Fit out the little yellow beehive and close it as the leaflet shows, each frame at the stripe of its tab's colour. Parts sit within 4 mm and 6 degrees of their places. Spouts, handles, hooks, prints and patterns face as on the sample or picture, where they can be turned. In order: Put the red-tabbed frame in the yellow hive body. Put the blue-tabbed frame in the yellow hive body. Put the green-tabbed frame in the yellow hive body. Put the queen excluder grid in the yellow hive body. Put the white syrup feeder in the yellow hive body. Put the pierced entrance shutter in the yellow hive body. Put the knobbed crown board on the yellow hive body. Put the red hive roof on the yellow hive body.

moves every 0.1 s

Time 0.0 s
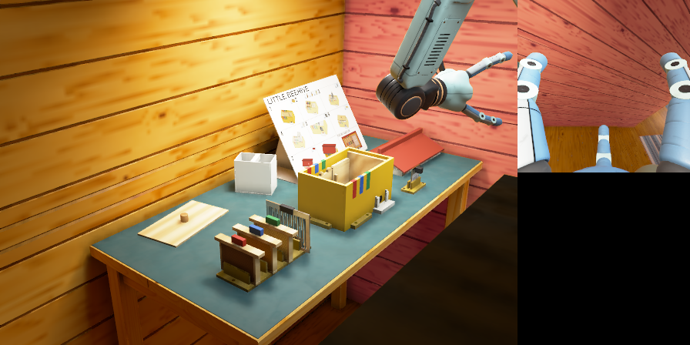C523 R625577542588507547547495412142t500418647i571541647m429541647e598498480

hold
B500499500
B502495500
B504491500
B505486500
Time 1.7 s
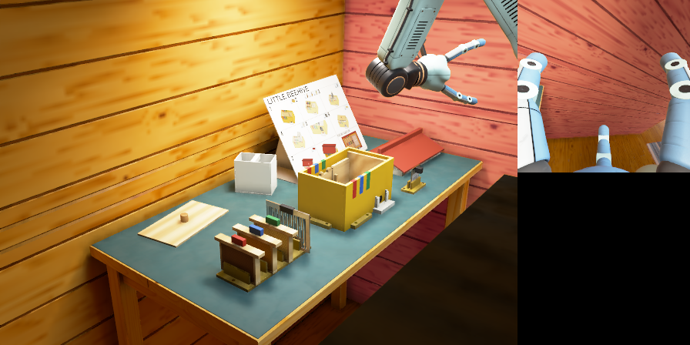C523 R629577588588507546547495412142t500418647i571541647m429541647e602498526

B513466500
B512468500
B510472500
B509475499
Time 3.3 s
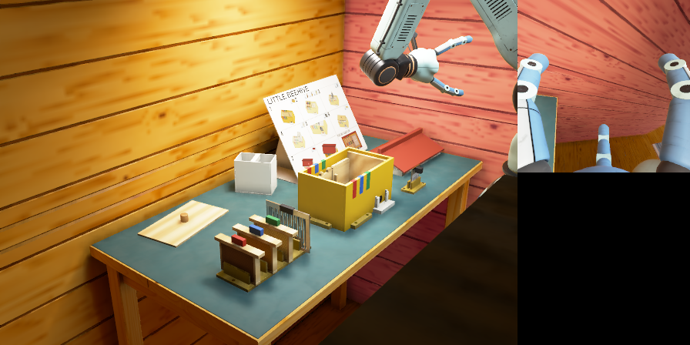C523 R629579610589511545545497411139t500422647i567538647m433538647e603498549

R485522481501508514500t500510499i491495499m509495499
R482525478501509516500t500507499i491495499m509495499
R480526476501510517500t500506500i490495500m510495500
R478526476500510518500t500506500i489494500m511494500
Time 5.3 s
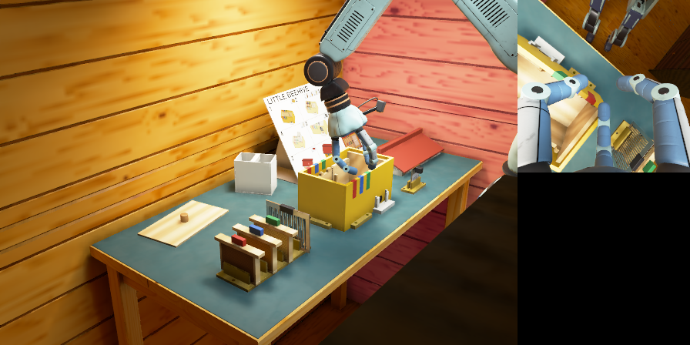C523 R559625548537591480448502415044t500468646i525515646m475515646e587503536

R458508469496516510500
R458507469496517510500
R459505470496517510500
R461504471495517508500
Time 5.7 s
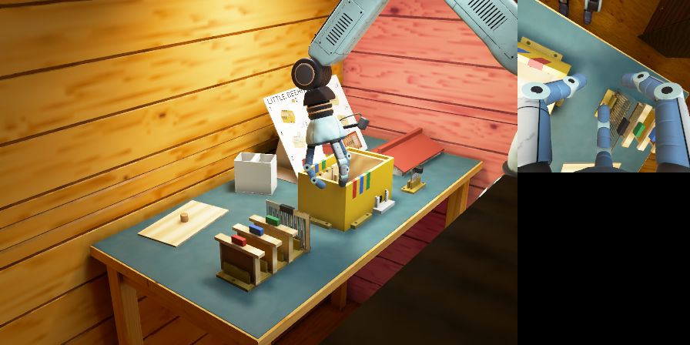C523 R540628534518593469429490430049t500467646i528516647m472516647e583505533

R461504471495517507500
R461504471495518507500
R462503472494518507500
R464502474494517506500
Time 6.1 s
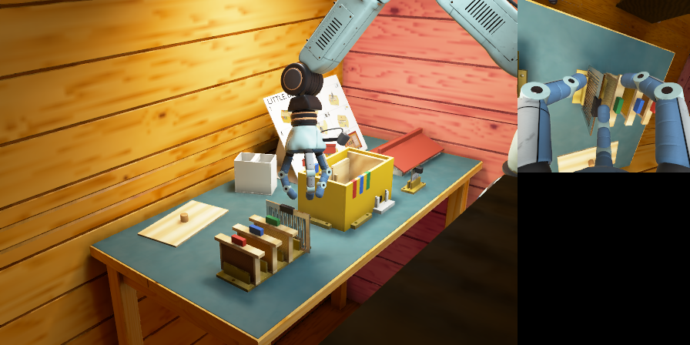C523 R523629521500592460415478452050t500467646i528516647m472516647e579508530

R465502475494517505500
R466503475494517504500
R468503477494517504500
R469502478494517503500
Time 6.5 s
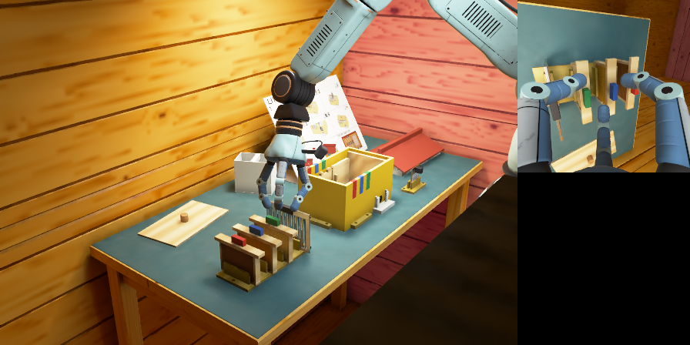C523 R507630510483587454408470476050t500467646i528516647m472516647e575512527

R472503479494517503500
R473504479494517502500
R474504481494516501500
R475504482494516501500
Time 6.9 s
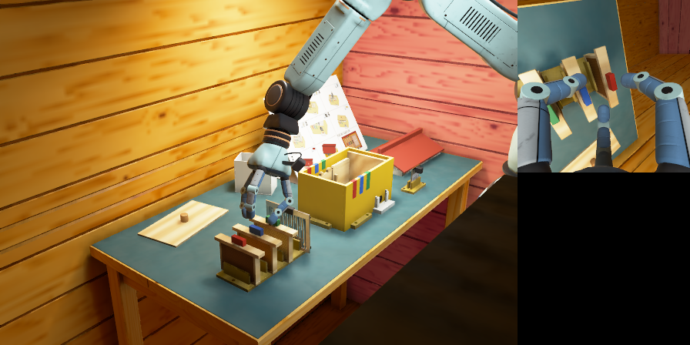C523 R495631502470583453406467502050t500467646i528516647m472516647e571516523

R478505483494516500500
R481505485494514500500
R485505489495511500500
R491503493497507500500
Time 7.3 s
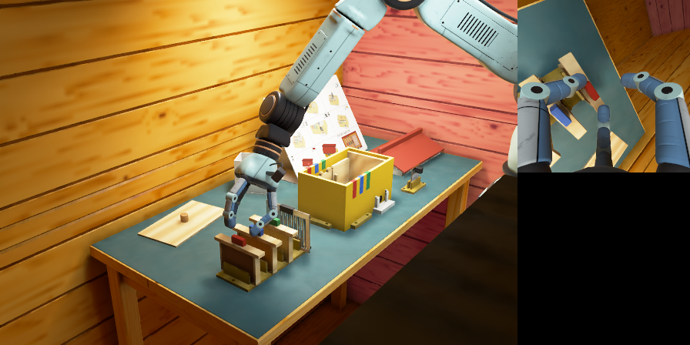C523 R486633495461579453408469524050t500467646i528516647m472516647e568519520

R495501496499504500500
hold
hold
hold
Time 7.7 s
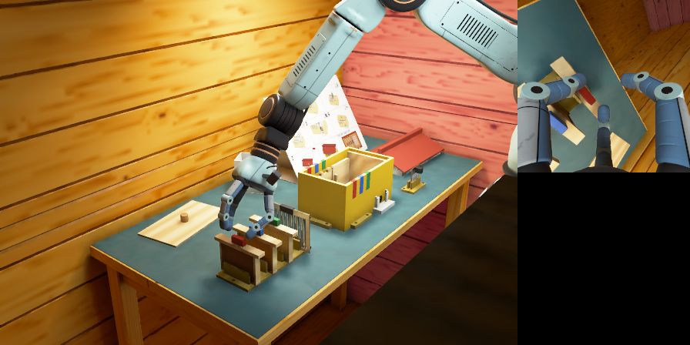C523 R485634494459579454409469528050t500467646i528516647m472516647e567520519

R501506503499501500500
R502512505
R501515504
R500514502
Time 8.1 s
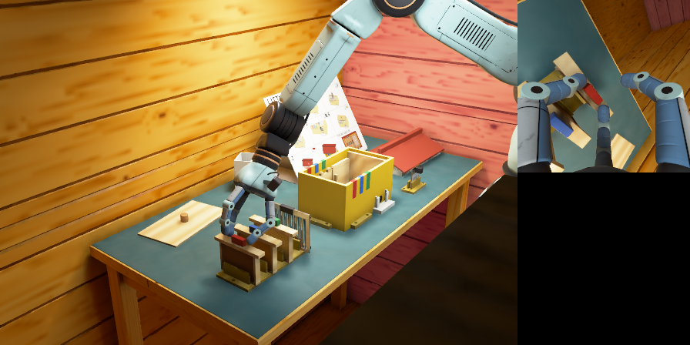C523 R485638496459579454409470529050t500467646i528516647m472516647e566522520

R500509500
hold
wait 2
Rt500511501m507495501
hold
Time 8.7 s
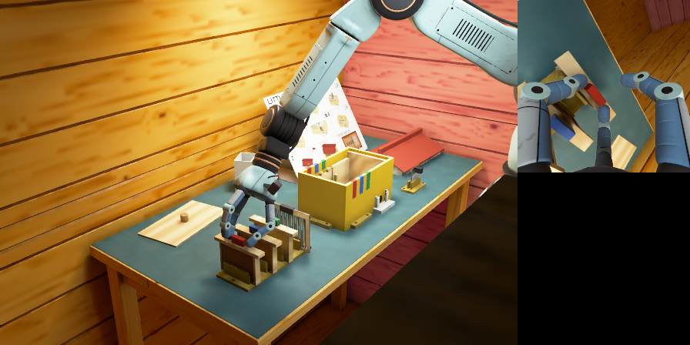C523 R485640496459579454409470529047t500470646i528516647m473516647e565524520

Rt500509501
Rm502497500
hold
Rm501496499
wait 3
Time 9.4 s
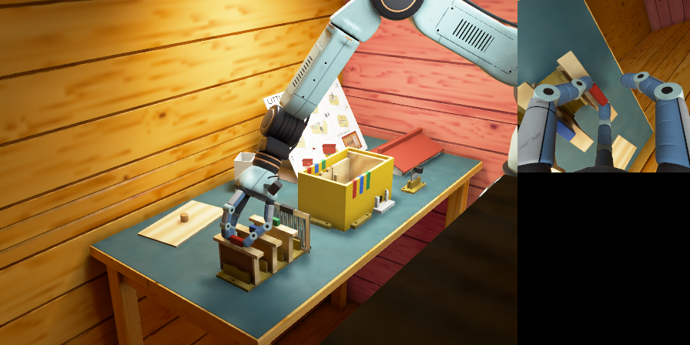C523 R485640496459579454409470529041t500476648i528516647m476515648e565524520

R500492500
R500481500
R500466500
R501455502m503497499
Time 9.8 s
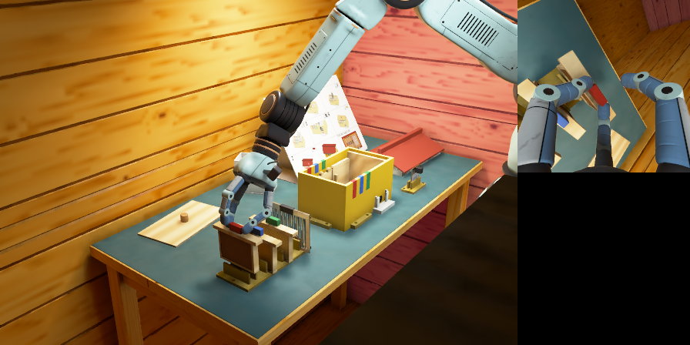C523 R485629496459578454409469529041t500476648i528516647m475515648e568519520

R506451508
R513454516500500500500
R521461526
R528470534
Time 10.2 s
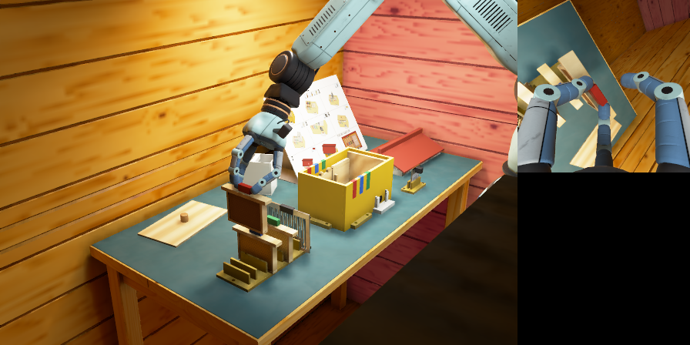C523 R492611504458578454409469529041t500476648i528516647m475515648e580506522

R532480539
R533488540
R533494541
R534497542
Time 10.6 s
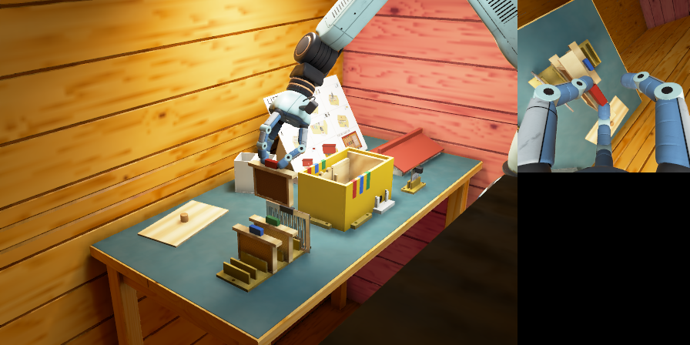C523 R507606522458578454410469529041t500476648i528516647m475515648e591498529

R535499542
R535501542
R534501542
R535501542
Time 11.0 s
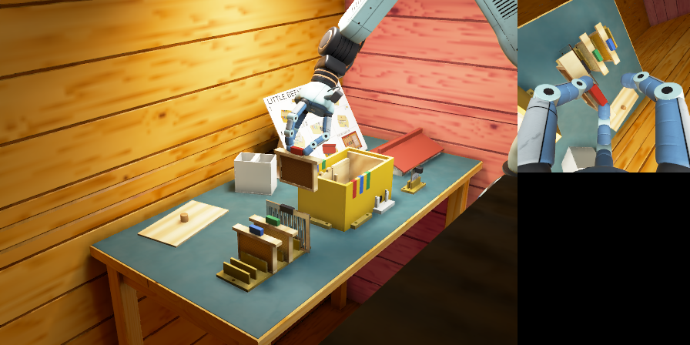C523 R522606540458578454410469529041t500476648i528516647m475515648e598495536

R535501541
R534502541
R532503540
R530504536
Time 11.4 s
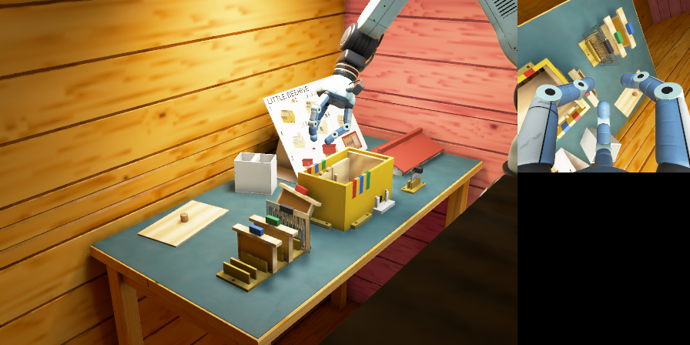C523 R537607557458578454410469529037t500478647i528516647m478512647e604495544

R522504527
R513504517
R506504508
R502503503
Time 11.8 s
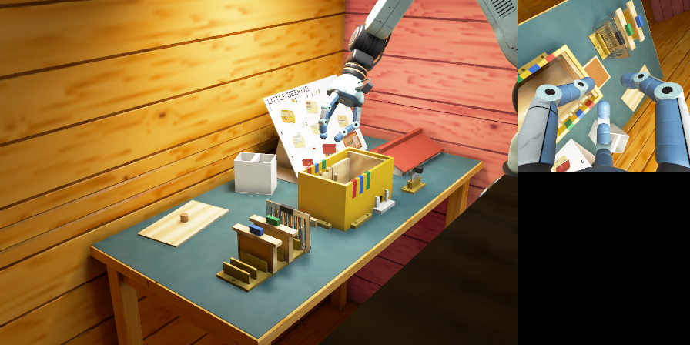C523 R542608563458578454409469529037t500478647i528516647m478512647e606496548

hold
hold
hold
R494506498501500499500t500498499i492496500m501500499
R487513496502500498500
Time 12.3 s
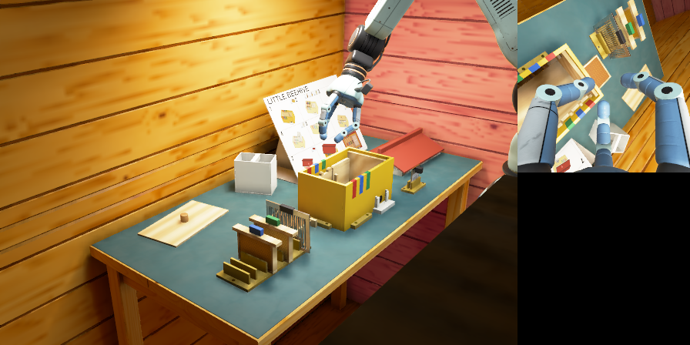C523 R541609563459579454409469529036t500478647i528516647m478512647e605496548

R479520493506500495500i493496500
R473526491511500491500t500499500
R472529490513500489500
R473530490513500488500
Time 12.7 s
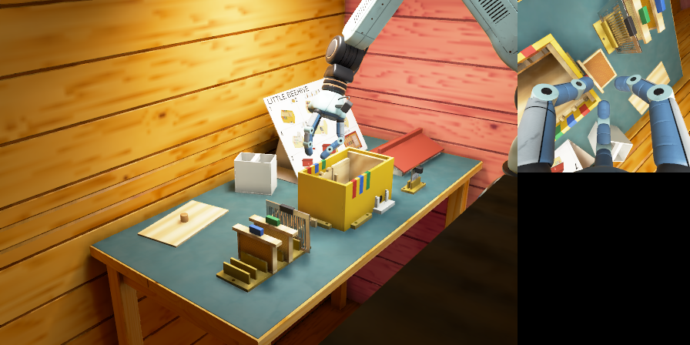C523 R531620560469589465406477525032t500476647i521512647m479512646e595501546

R474531491514500488500
R476533492514500489500
R477535492514501489500
R480536493514501489500
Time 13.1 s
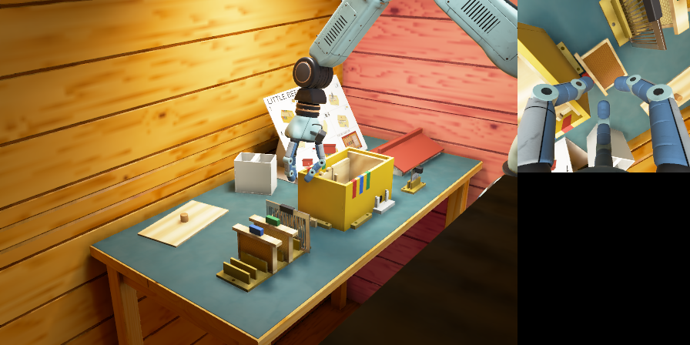C523 R521635557487598484403490521032t500476647i521512647m479512646e581510541

R484538494514500489500
R489537496513500490500
R494530497509500493500
R497522498
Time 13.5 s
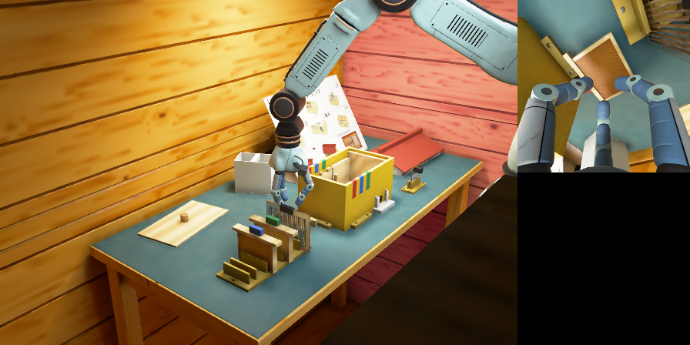C523 R516651556502600501402501520032t500476647i521512647m479512646e569523537

R499512500502500499500
R501506501
hold
hold
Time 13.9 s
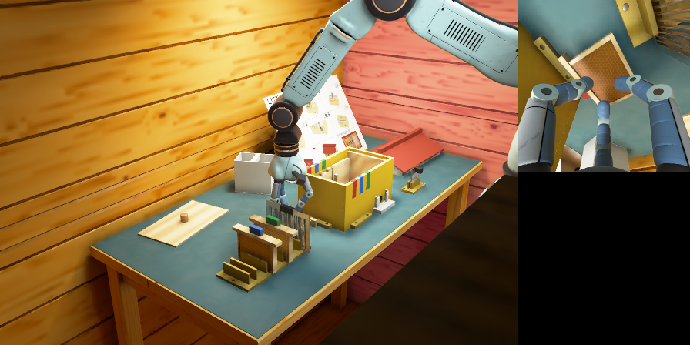C523 R516654556503600503402502520032t500476647i521512647m479512646e567526537

R500500500
hold
R500501500
R500507500500501500500
R499513500
R499514500
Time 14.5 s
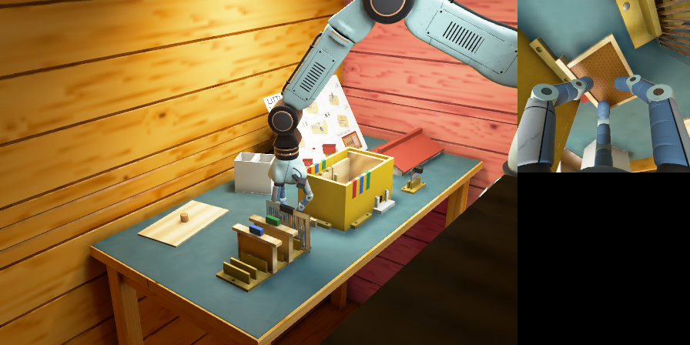C523 R516657556503600503402502521032t500476647i521512647m479512646e566528537

R499511500
R500508500
R499505501
R494503504
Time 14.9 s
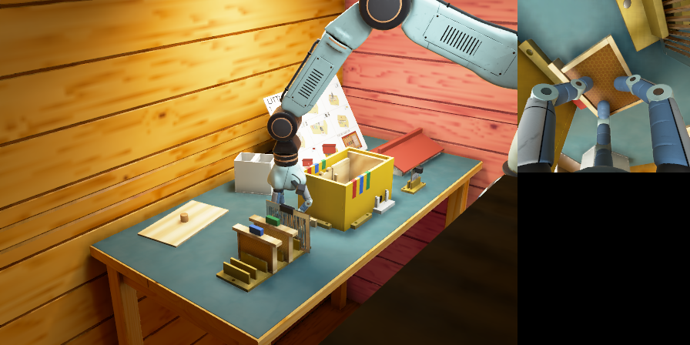C523 R515660556503600503402502521032t500476647i521512646m479512646e565530537

R488503507
R484503509
R482503509
R481503507
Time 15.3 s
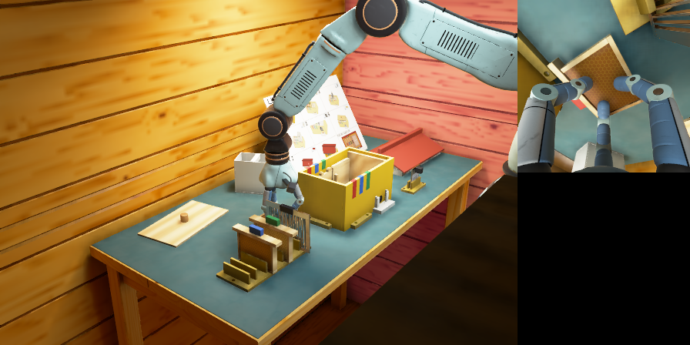C523 R509660559503600503402502521032t500476647i520511646m479512646e563535539

R480503504
R479503500i501501501
R479503496t500501500
R480503494i501502501
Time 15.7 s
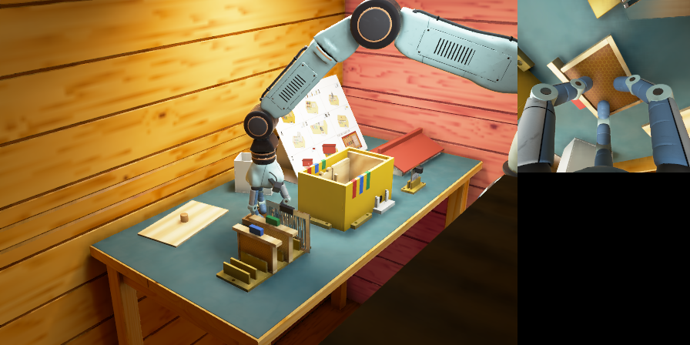C523 R501660560503600503402502521031t500476647i520511646m479512646e561541538

R481503493
R482503492
R481503491i502502501
R481503491i503502501
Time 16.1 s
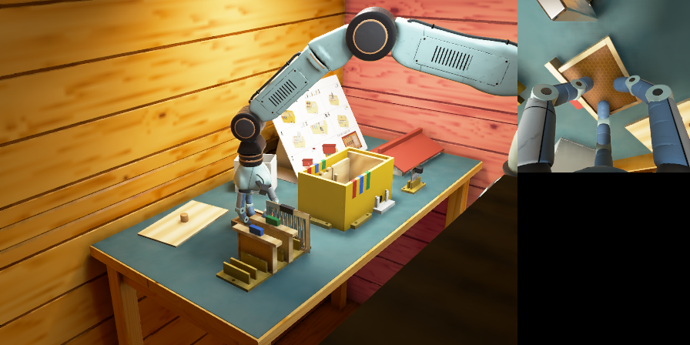C523 R493660557503600503402502521031t500476646i519512646m479512646e558546536

R481503491
R483503492
R485503493i503502501
R489503495i503502501
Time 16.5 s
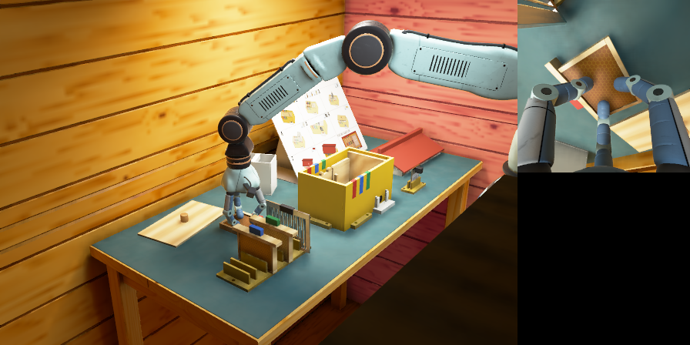C523 R486660554503600503402502521031t500476646i520512646m479512646e556553534

R494503497
Ri503502501
R499503499
hold
hold
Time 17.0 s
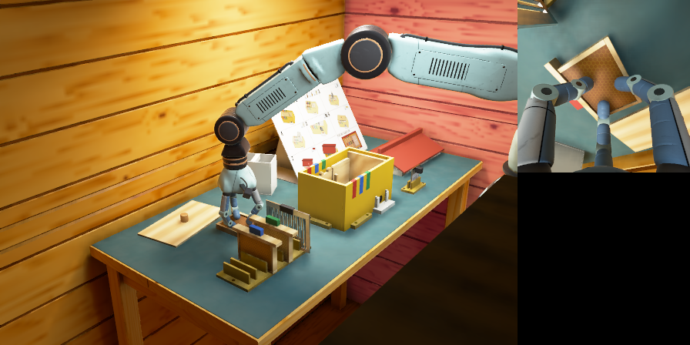C523 R485660553503600503402502521032t500476646i521512646m479512646e555554533

R499496499t500495500i507503501m497502500
R500490500499500501500t500489500i512507501m492505500
R501487502495500504500t500490500i509505500
R504489504491500508500t500495500i503502499
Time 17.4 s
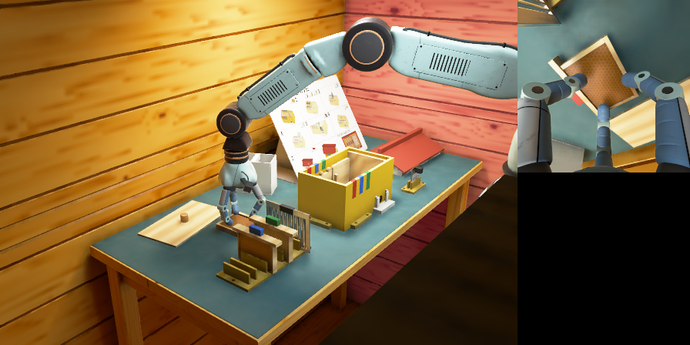C523 R485656553499600498402499521051t500467647i530518647m473516646e556550534

R506491507488500510500
R507494508486499512500i498499500
R508497509486499512500
R509498509486500512500
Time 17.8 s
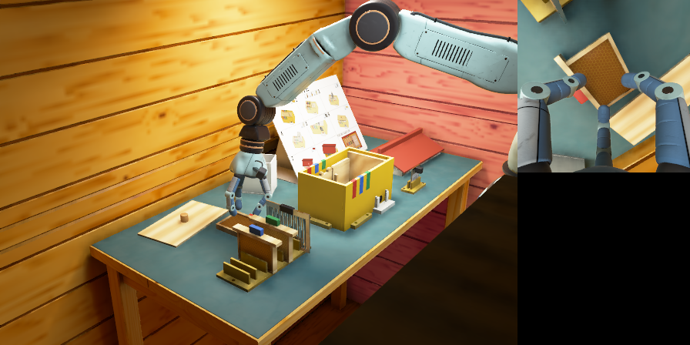C523 R487654556481596479403486522051t500467647i529517647m471517646e562542542

R509499510485500512500
R508499510485499512500
R508500509485499512500
R508500509485500512500
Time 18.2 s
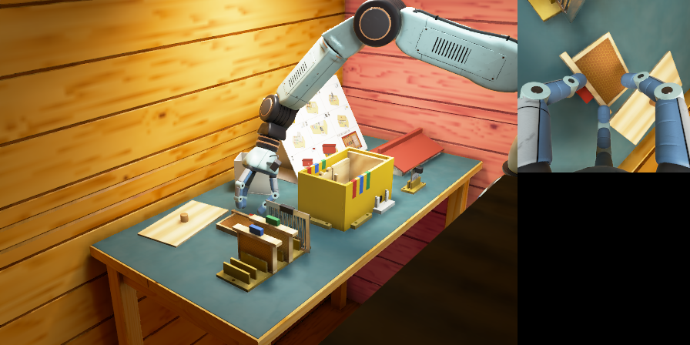C523 R491653560465584459407474526050t500467647i529517647m471517646e567541552

R508501509486500512500
R508501508486499512500
R507501507488499511500
R506501507491500509500
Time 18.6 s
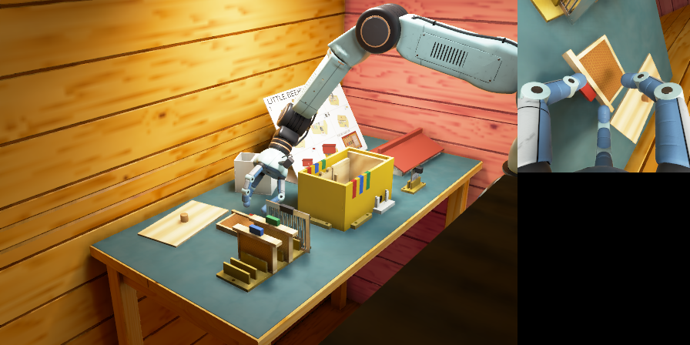C523 R493653563452568444412464531050t500467647i529517647m471517646e570547562

R505500506494500505500
R504501504497500502500
R502500502499500501500
R501500500
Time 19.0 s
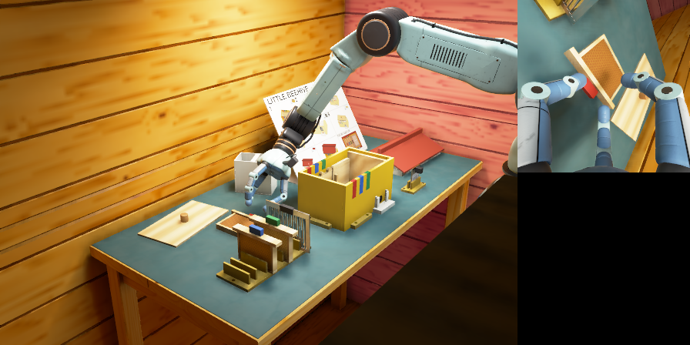C523 R495653564450564442414462533050t500467647i529517647m471517646e572549565

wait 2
Rt500499500i513507501
Ri515508502
Ri515508501
Ri514508500
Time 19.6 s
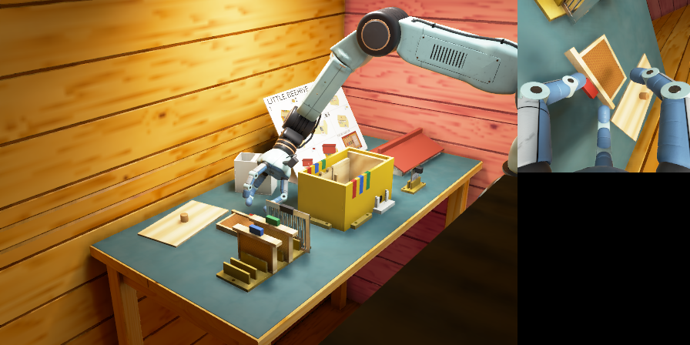C523 R495653564450564442413462533061t500466647i541524649m471517646e572549565

Ri512507498
Ri511506498
hold
hold
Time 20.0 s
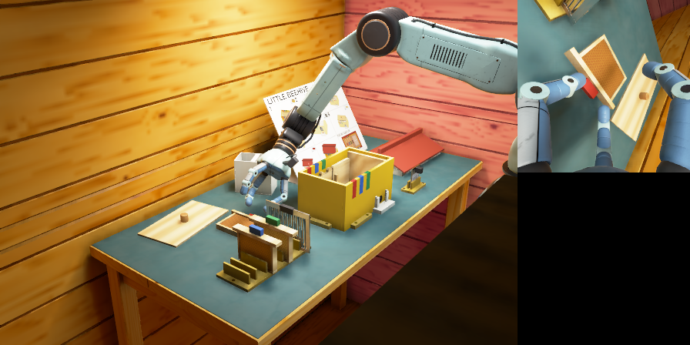C523 R495653564450564442413462533070t500466647i554531647m471517646e572549565

Ri501501500
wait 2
R498504499
R497509497
R497513496
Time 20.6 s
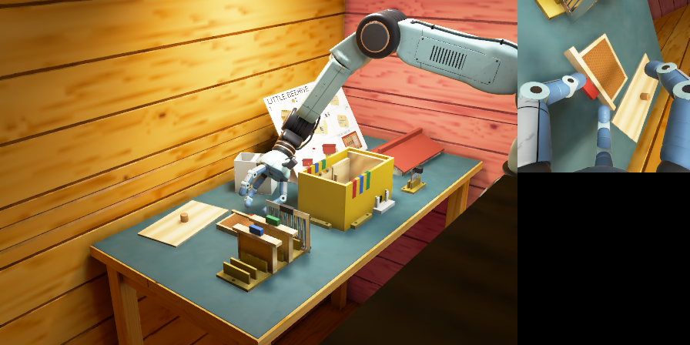C523 R494655563450564442413462533071t500466647i555531647m471517646e571551564

R497513497
R497512498
R498510498
R499506499
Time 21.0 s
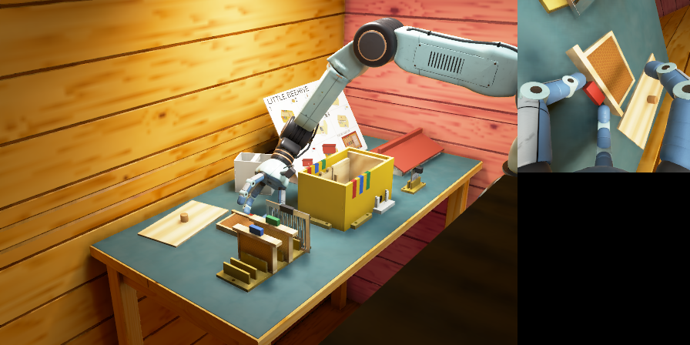C523 R493660562450564442413462533071t500466647i555531647m471517646e570555564

hold
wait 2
Rt500509500m507495500
hold
Rt500508500
